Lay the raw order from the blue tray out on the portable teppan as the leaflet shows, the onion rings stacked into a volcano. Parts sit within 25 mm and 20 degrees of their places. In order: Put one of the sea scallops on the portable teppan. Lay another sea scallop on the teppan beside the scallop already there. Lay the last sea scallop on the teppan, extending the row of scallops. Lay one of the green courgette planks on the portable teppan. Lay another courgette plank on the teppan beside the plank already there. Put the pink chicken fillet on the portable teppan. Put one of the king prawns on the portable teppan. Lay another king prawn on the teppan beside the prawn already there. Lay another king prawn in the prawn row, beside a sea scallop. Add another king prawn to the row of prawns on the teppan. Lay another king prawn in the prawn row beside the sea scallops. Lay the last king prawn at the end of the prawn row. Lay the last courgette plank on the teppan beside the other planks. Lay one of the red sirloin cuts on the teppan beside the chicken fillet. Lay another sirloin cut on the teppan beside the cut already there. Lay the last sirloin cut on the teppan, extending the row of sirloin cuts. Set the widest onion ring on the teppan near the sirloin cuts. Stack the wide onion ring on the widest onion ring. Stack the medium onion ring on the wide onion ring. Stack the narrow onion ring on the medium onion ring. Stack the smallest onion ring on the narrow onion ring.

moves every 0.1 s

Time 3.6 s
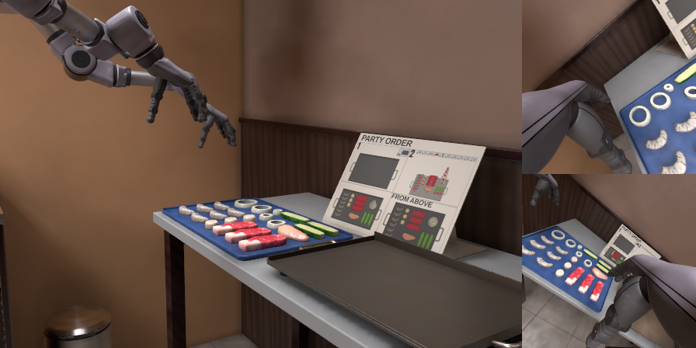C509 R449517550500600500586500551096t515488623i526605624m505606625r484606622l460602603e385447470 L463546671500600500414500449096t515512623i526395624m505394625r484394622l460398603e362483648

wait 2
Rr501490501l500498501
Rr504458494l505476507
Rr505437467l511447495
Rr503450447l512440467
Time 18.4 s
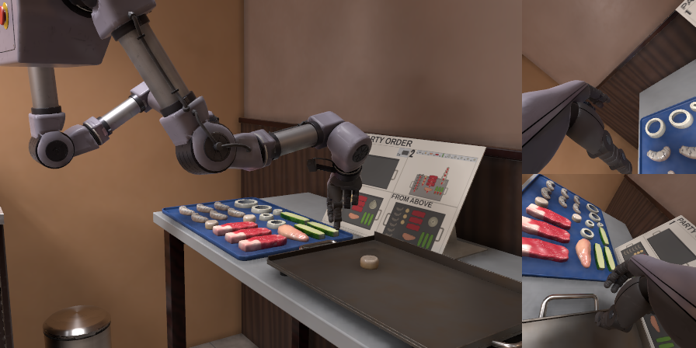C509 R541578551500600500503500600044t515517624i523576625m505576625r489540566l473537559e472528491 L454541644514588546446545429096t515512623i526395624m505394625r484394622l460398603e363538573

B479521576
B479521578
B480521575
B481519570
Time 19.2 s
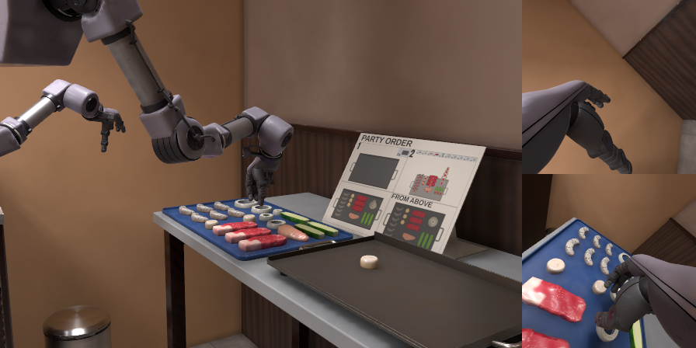C509 R494578608500600500463500593045t515517624i523576625m505576625r489540566l473537559e454528525 L377541660495588547478545414096t515512623i526395624m505394625r484394622l460398603e322538558

B495507523
B498503511
hold
hold
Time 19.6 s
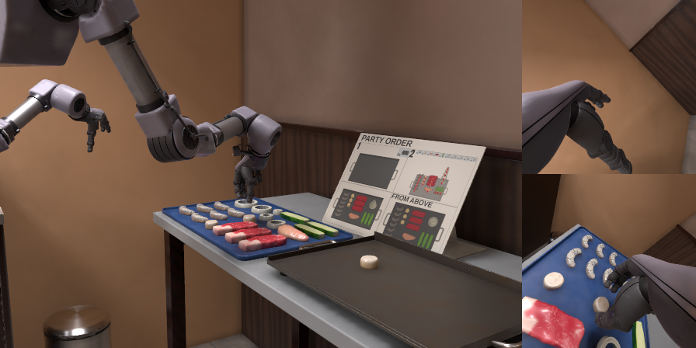C509 R488578613500600500459500591045t515517624i523576625m505576625r489540566l473537559e451528529 L369541659493588547482545413096t515512623i526395624m505394625r484394622l460398603e318538556

hold
hold
R493497497500503500500t500499500i500502500m500501500
R485494494500507500500t500497500i500503500m500503500
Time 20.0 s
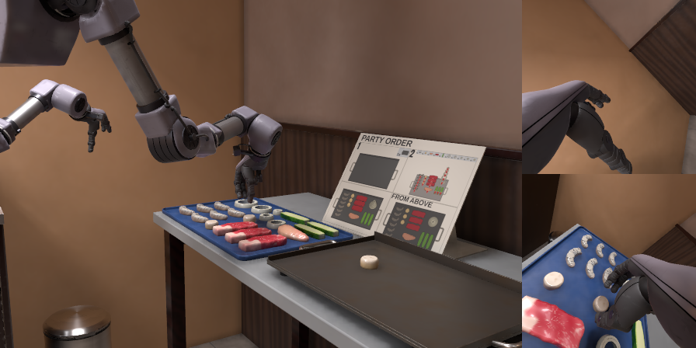C509 R488578612500600500461500592045t515517624i523576625m505576625r489540566l473537559e450529528 L370541660493588547482545413096t515512623i526395624m505394625r484394622l460398603e318538556

R475495490500511500500
R469499488500514500500
R469505487500515500500
R471511488500515500500
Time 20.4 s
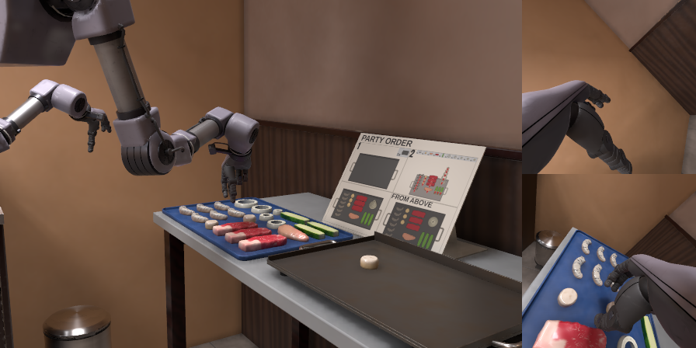C509 R476577608500600500479500598050t515514624i523579625m505579625r489540566l473537559e437535519 L369541659492588547482545413096t515512623i526395624m505394625r484394622l460398603e318538556

R478518491500515500500
R484524494500513500500
R491526497500509500500
R497522498500505500500
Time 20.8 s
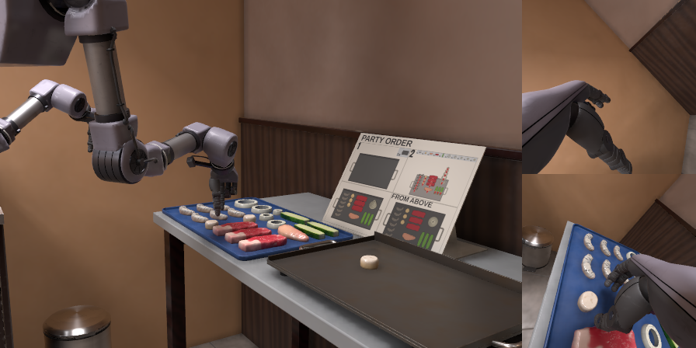C509 R468586605500600500498500600050t515514624i523579625m505579625r489540566l473537559e425537515 L369541659492588547482545413096t515512623i526395624m505394625r484394622l460398603e318538556

R500513499
hold
hold
hold
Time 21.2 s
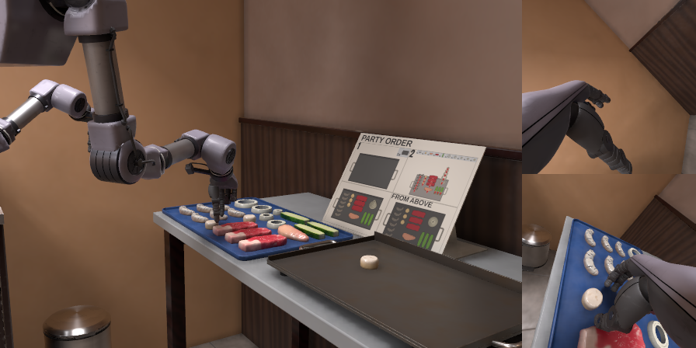C509 R468590605500600500499500600050t515514624i523579625m505579625r489540566l473537559e424537515 L369541659492588547482545413096t515512623i526395624m505394625r484394622l460398603e318538556

R491503500
R483507500t500503500i500499500m500498500
R485512500t500506500i500495500m500495500
R495515500m500495500
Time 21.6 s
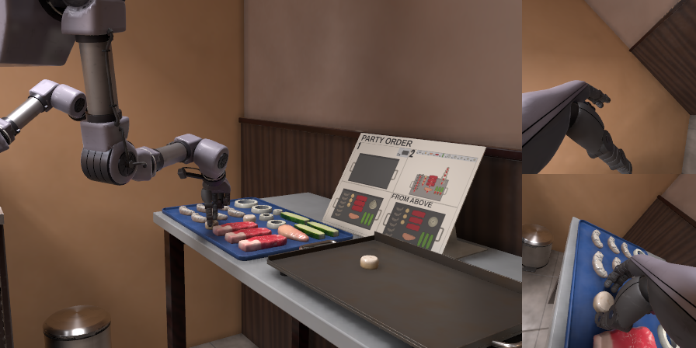C509 R463593605500600500499500600043t515518625i523576625m505576625r489540566l473537559e420538515 L369541659492588547482545413096t515512623i526395624m505394625r484394622l460398603e318538556

R501511500t500505500i500495500m500495500
R501507500t500504500i500496500m500495500
Rt500504500i500496500m500495500
Rt500504500i500496500m500495500
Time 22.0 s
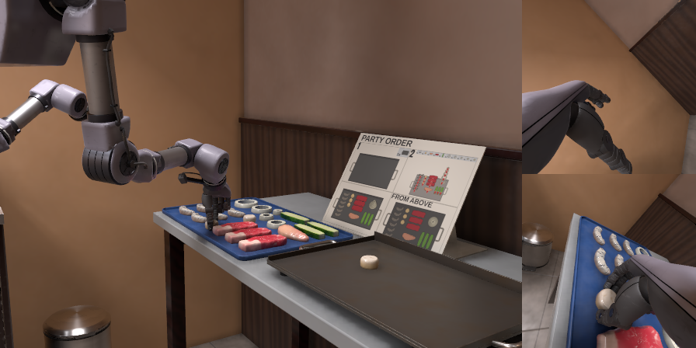C509 R464596605500600500499500600034t515522625i523571625m505571626r489540566l473537559e420538515 L369541659492588547482545413096t515512623i526395624m505394625r484394622l460398603e318538556

Rt500500499i500496500m500499500
Rt500501499i500501500m500499499
Rt500506499i500499500m500497499
Rt501510499i500498500m500496499r500500497l500500497
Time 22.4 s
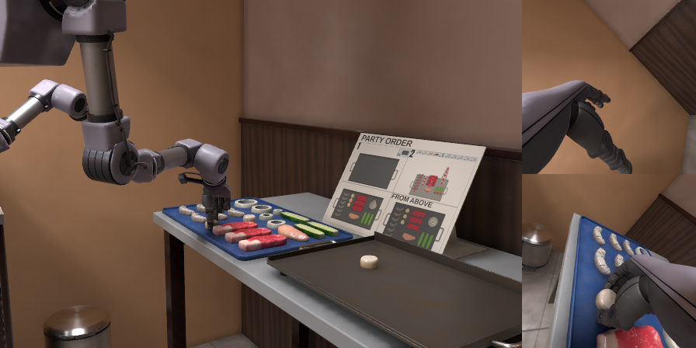C509 R464596605500600500499500600033t515522624i523570625m505570625r489540566l473537559e420538515 L369541659492588547482545413096t515512623i526395624m505394625r484394622l460398603e318539556

R500497500i500497499
R500492500i500496499r500500497
R500481500t500506499m500495499r500500497l500500498
R500471500l500500498
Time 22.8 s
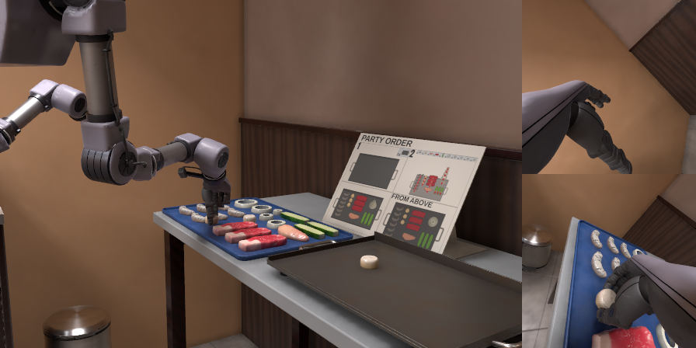C509 R464590605500600500499500600031t515524624i523570625m505569626r489540561l473538556e420538515 L369541659492588547482545413096t515512623i526395624m505394625r484394622l460398603e318539556

R500463500r500500497l500500498
R500462500
R500475500t500507499r500501498l500501498
hold
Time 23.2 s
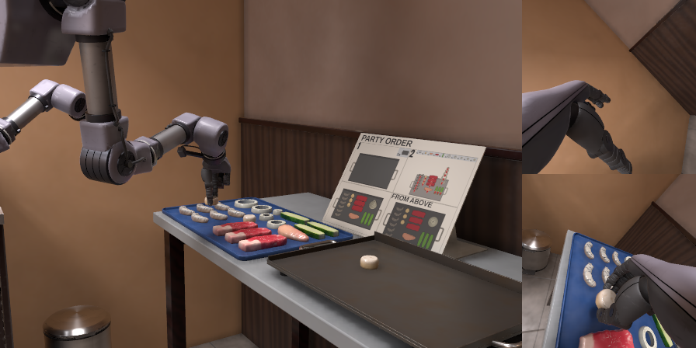C509 R464578605500600500499500600031t515523624i522569625m505569626r488541559l473538553e419538516 L369541660492588547482545413096t515512623i526395624m505394625r484394622l460398603e318538556

hold
Rr500501499l500501499
B500499500
B499491499
B498477499
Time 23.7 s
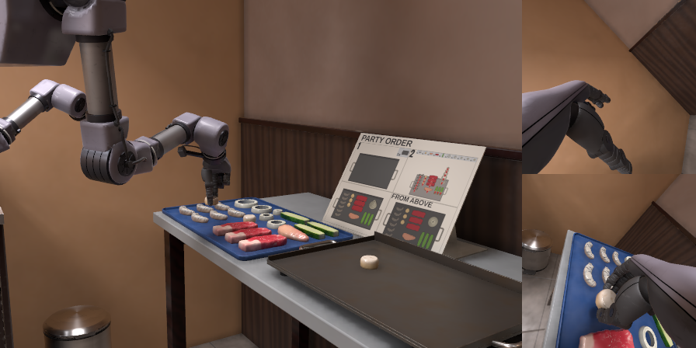C509 R464578604500600500499500600031t515523625i522569625m505569626r488542558l472539552e420538515 L370541659492588547482545413096t515512623i526395624m505394625r484394622l460398603e319538555

B496461498
B495450498
B495445498
B495448498
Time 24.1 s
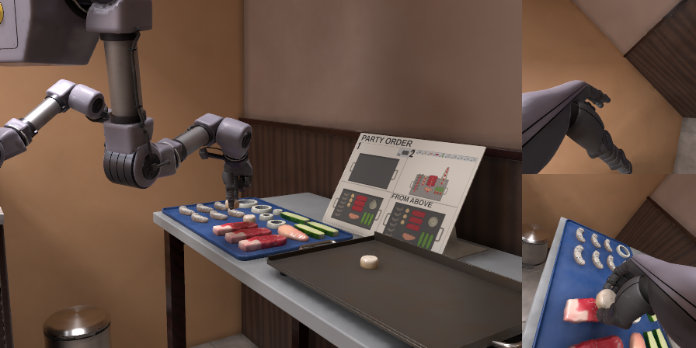C509 R482578593500600500500500600031t515523625i522569625m505569626r488542558l472539552e436538505 L388541648493588547481545413096t515512623i526395624m505394625r484394622l460398603e336538545

B496458498
B497471499
hold
hold
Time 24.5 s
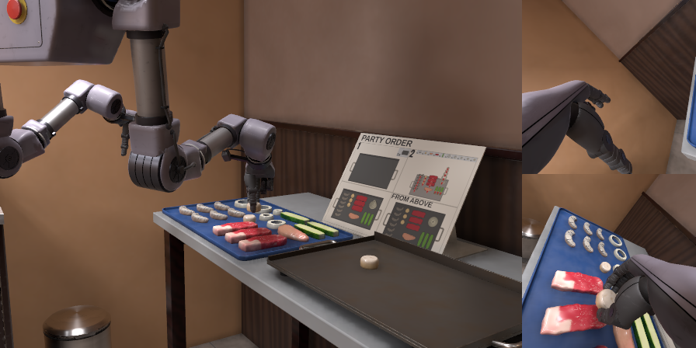C509 R494578585500600500500500600031t515523625i522569625m505569626r488542558l472539552e448538497 L400541641493588547481545413096t515512623i526395624m505394625r484394622l460398603e348539538

hold
hold
hold
hold
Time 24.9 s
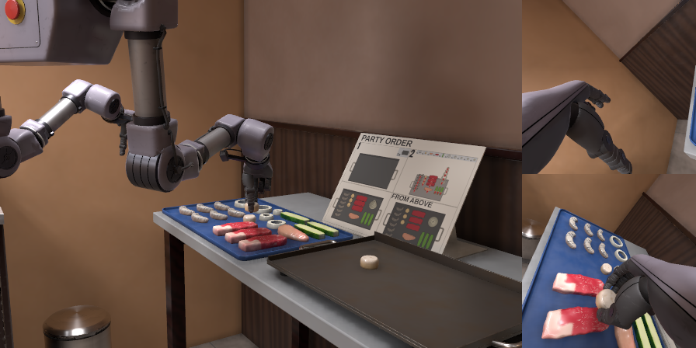C509 R492578586500600500500500600031t515523625i522569625m505569626r488542558l472539552e447538498 L399541642493588547481545413096t515512623i526395624m505394625r484394622l460398603e347538539

hold
R509499492
R520498482
R530499473
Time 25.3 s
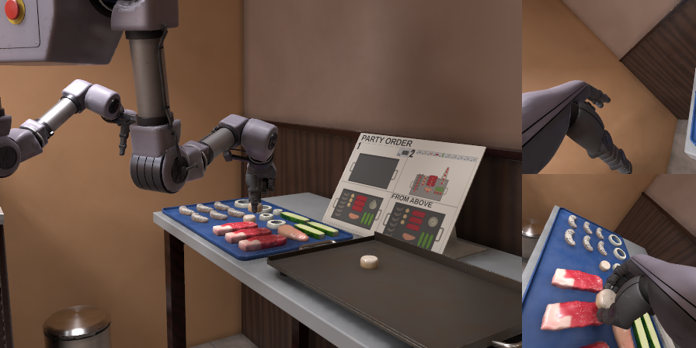C509 R496578582500600500500500600031t515523625i522569625m505569626r488542558l472539552e451538494 L399541642493588547481545413096t515512623i526395624m505394625r484394622l460398603e347538539

R535499469
R539499465
R541499463
R542499463
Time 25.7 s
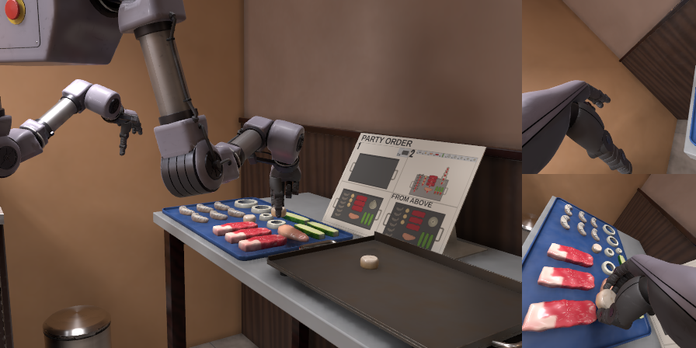C509 R512578568500600500500500600031t515523625i522569625m505569626r488542558l472539552e470535476 L399541642493588547481545413096t515512623i526395624m505394625r484394622l460398603e347538539

R541499464
R541499463
R541498463
R542498463
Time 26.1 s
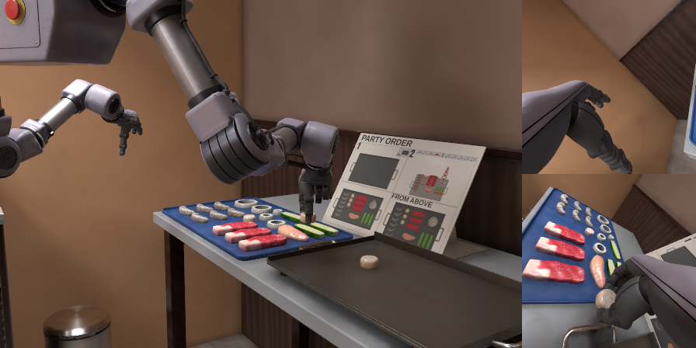C509 R529577552500600500500500600031t515523625i522569625m505569626r488542558l472539552e490523459 L399541642493588547481545413096t515512623i526395624m505394625r484394622l460398603e347538539

R542498463
R541499463500499500500
R542499463
R542501463
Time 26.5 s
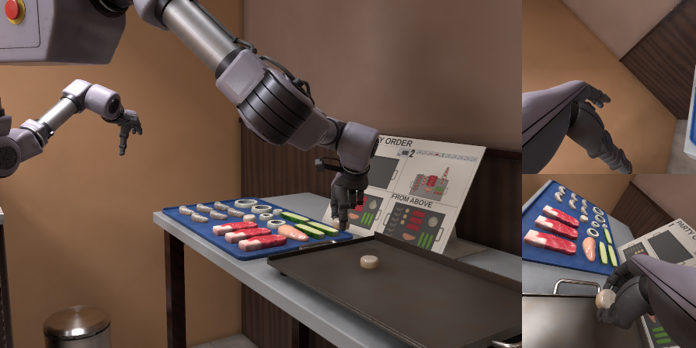C509 R547576536500600500499500600031t515523625i522569625m505569626r488542558l472539552e505505448 L399541642493588547481545413096t515512623i526395624m505394625r484394622l460398603e347538539

R540503465
R537508467
R534512469
R524518478
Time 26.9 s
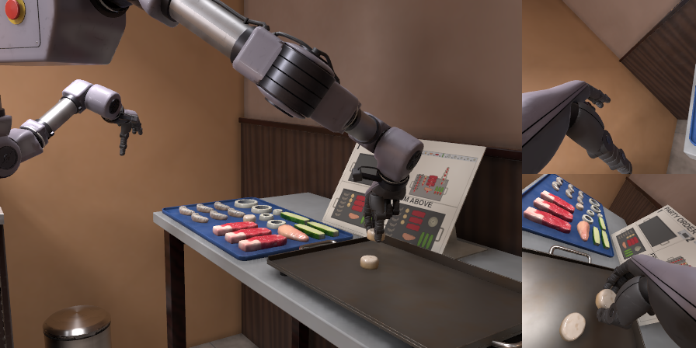C509 R563579521500600501499499600031t515523625i522569625m505569626r488542558l472539552e511497448 L399541642493588547481545413096t515512623i526395624m505394625r484394622l460398603e347538539

R515522486
R505521495
R501517499
R500513500
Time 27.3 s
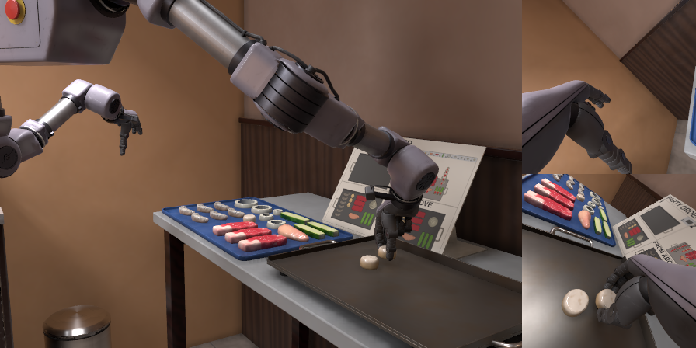C509 R567588518500600501499499600031t515523625i522569625m505569626r488542558l472539552e510504454 L399541642493588547481545413096t515512623i526395624m505394625r484394622l460398603e347538539

R500508500t501505499i500498500m500497499
R500504500t500502500i500499500m500499500
R500503500t500499500i500501500m500501500
hold
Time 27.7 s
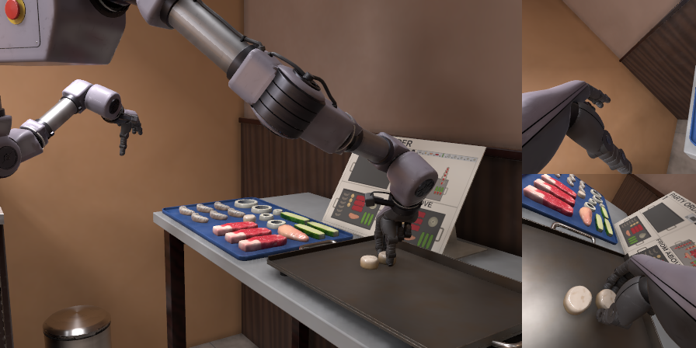C509 R567590518500600500499500600033t515522625i523570625m505570626r488542558l472539552e509506456 L399541642493588547481545413096t515512623i526395624m505394625r484394622l460398603e347538539

Rt500499500i500501500m500501500
Rt500499500i500501500m500501500
Rt500497500i500503500m500503500
Rt500494500i501506500m500506500r500499502l500499502
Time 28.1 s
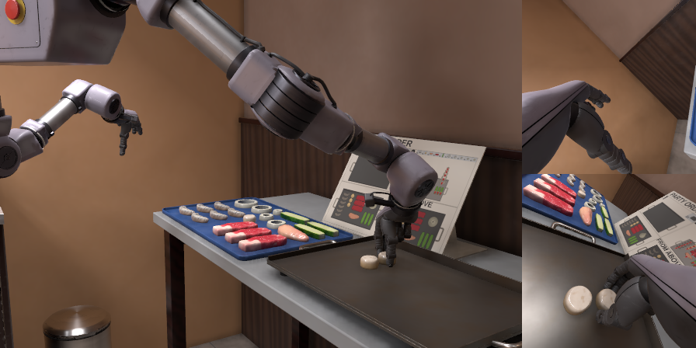C509 R567590518500600500499500600038t515520625i523573625m505573626r488542558l472539552e509506456 L399541642493588547481545413096t515512623i526395624m505394625r484394622l460398603e347538539

Rt500496500i500504500r500499505l500499504
Rr500499506l500499505
R499500500r500499505l500499505
Rr500500504
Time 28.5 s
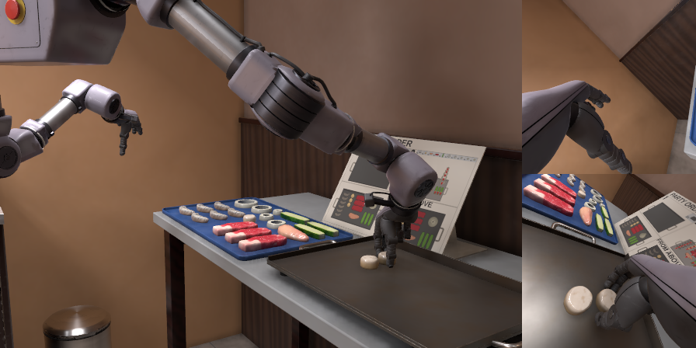C509 R567590518500600500499500600045t515517625i523576625m505577626r489540564l473538558e509506455 L399541642493588547481545413096t515512623i526395624m505394625r484394622l460398603e347538539

Rt500501500r500500502
Rl500500501
hold
R500493500
R500481500
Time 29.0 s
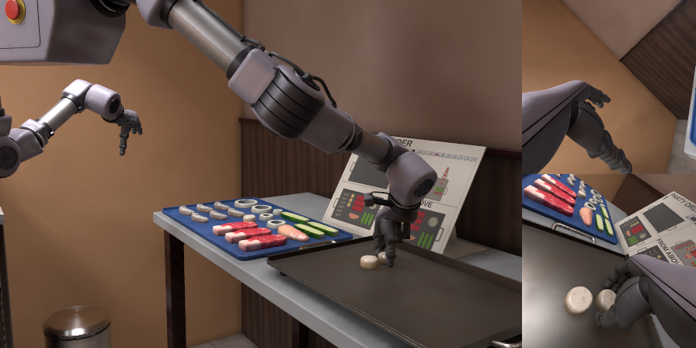C509 R567590518500600500499500600044t515517625i523576625m505577626r489540566l473537559e509505455 L399541642493588547481545413096t515512623i526395624m505394625r484394622l460398603e347539539

R496473506
R487473518
R477479532t500497500i500503500m500502500
R470488540
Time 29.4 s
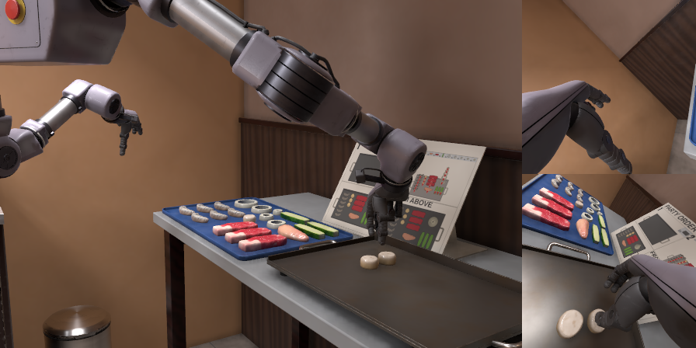C509 R562579525500600500499500600045t515517625i523576625m505577626r489540566l473537559e510499449 L399541642493588547481545413096t515512623i526395624m505394625r484394622l460398603e347538539

R468495544i500503500
R467498546
R467499547
R467499547
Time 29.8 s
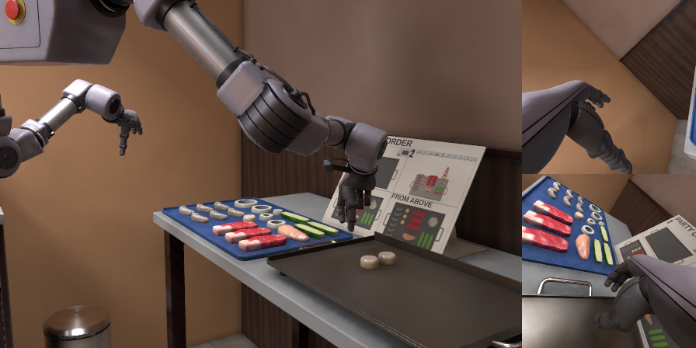C509 R548577544500600500499500600049t515515625i523579625m505579626r489540566l473537559e502513457 L399541642493588547481545413096t515512623i526395624m505394625r484394622l460398603e347539539

R468499545
R467499546
R467499545
R467499546
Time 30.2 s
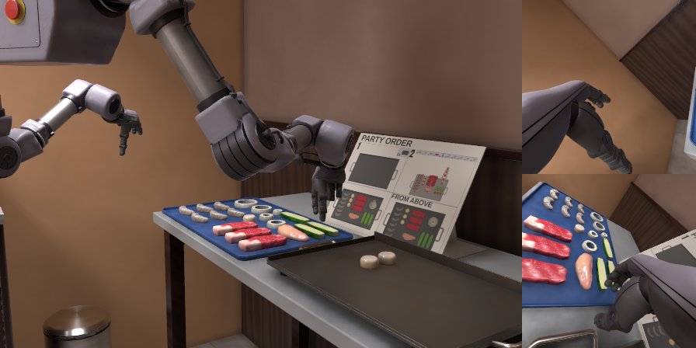C509 R535577564500600500499500600049t515515625i523579625m505579626r489540566l473537559e489527474 L399541642493588547481545413096t515512623i526395624m505394625r484394622l460398603e347539539

R468499546
R467499546
R467499545
R467499545
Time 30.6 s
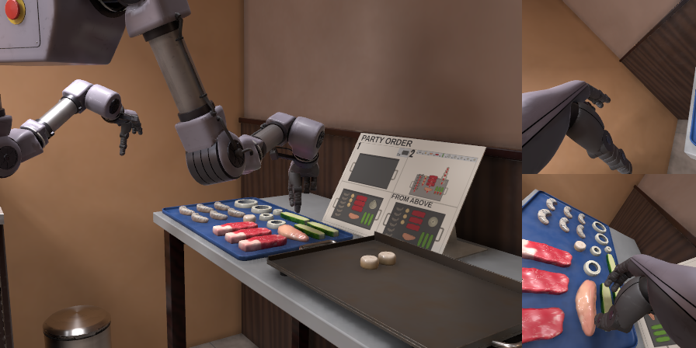C509 R521576584500600500499500600049t515515625i523579625m505579626r489540566l473537559e475533495 L399541642493588547481545413096t515512623i526395624m505394625r484394622l460398603e347539539

R468499545
R468499545
R468502545
R467506546
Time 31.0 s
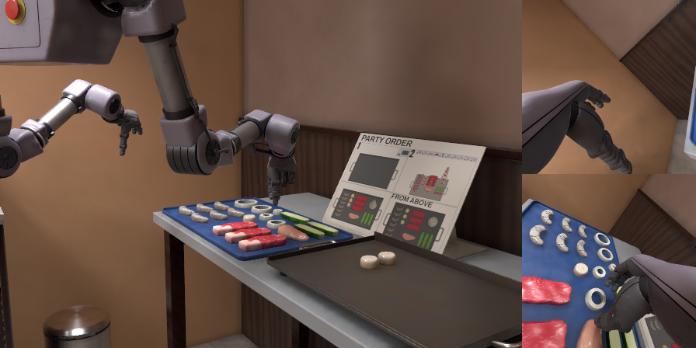C509 R507576603500600500499500600049t515515625i523579625m505579626r489540566l473537559e462532514 L399541642493588547481545413096t515512623i526395624m505394625r484394622l460398603e347539539

R469513542
R474520536
R481525526
R490526515
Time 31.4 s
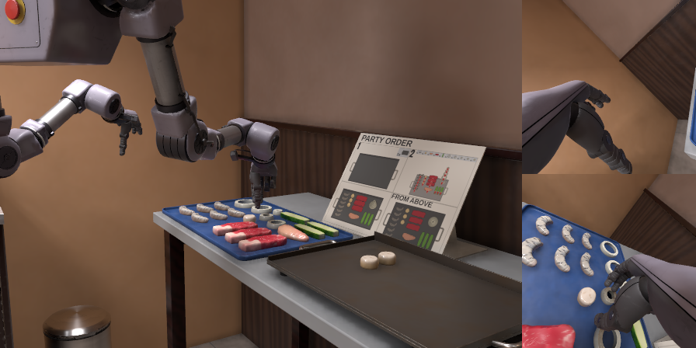C509 R496584619500600500499500600049t515515625i523579625m505579626r489540566l473537559e456526527 L399541642493588547481546413096t515512623i526395624m505394625r484394622l460398603e347539539

R496521506
R499510501
hold
hold
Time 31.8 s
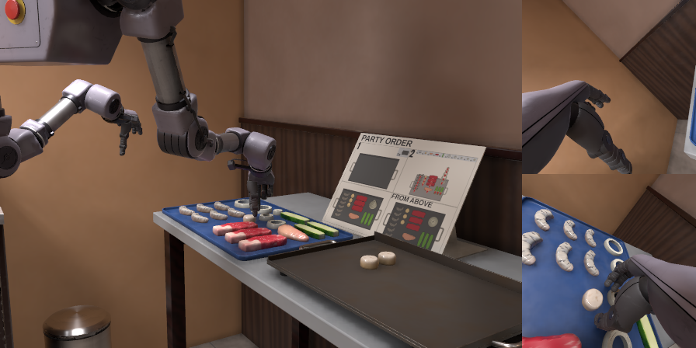C509 R495589620500600500499500600049t515515625i523579625m505579626r489540566l473537559e456525529 L399541642493588547481545413096t515512623i526395624m505394625r484394622l460398603e347538539

hold
R492504499
R485507499t500503500i500498500m500497500
R486512499t500506500i500495500m500494500
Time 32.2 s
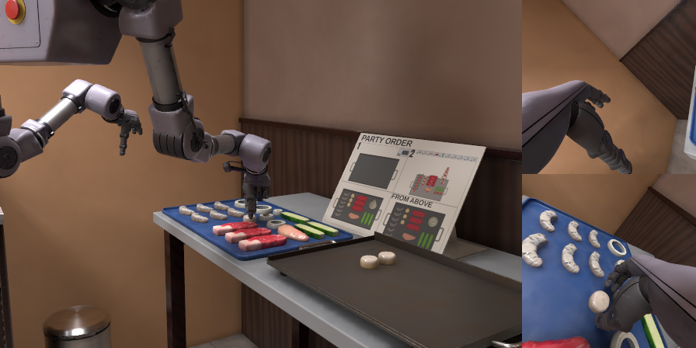C509 R491591620500600500499500600047t515516625i523578625m505577626r489540566l473537559e454526529 L399541642493588547481545413096t515512623i526395624m505394625r484394622l460398603e347538539

R495515500
R501512500t500505500i500495500m500494500
R501507500t500505500i500495500m500494500
Rt500505500i500495500m500494500
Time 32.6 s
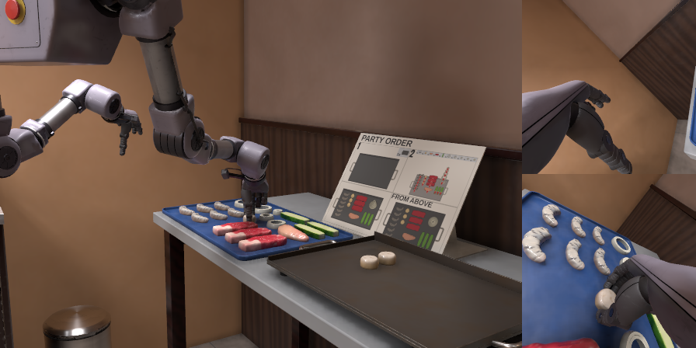C509 R490596620500600500499500600034t515522625i523571625m505570626r489540566l473537559e454526529 L399541642493588547481545413096t515512623i526395624m505394625r484394622l460398603e347538539

Rt500500499i500495500m500499500
Ri500495500m500500499
Rt501505499i500499500m500497499
Rt501511499i500499500m500495499r500500498l500500498
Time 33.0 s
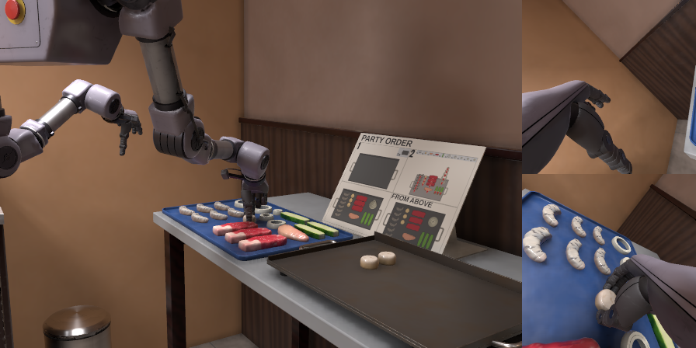C509 R490596620500600500499500600033t515521624i522569626m505569626r489540565l473537559e454526529 L399541642493588547481545413096t515512623i526395624m505394625r484394622l460398603e347538539

Rt501509499i500500499r500500497
R500497500i500498499l500500497
R500492500t500506499r500500497
R500482500l500500498
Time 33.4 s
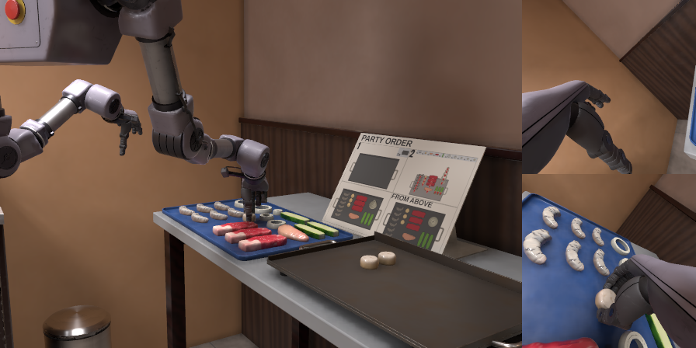C509 R490594620500600500499500600032t515523624i523570625m505569626r489540562l473537556e453526529 L399541642493588547481545413096t515512623i526395624m505394625r484394622l460398603e347539539

R500474500
R500480500r500501498l500501499
hold
Rm500495498l500501499
